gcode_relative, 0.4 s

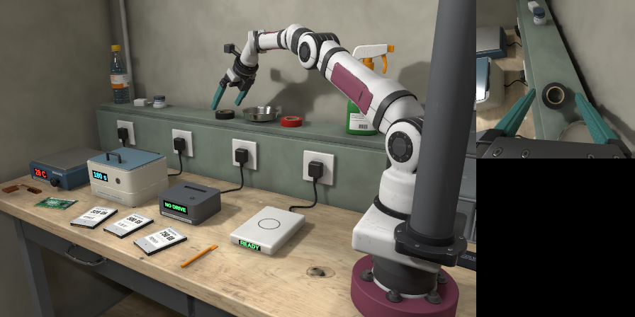R 616 -354 234, 60 -22 -77, -34 -94 0, 80. Camera -91 629 470, 53 -78 -33, -83 -56 -3

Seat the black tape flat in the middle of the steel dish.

G91 G1 X9.5 Y-3.3 Z-24.6
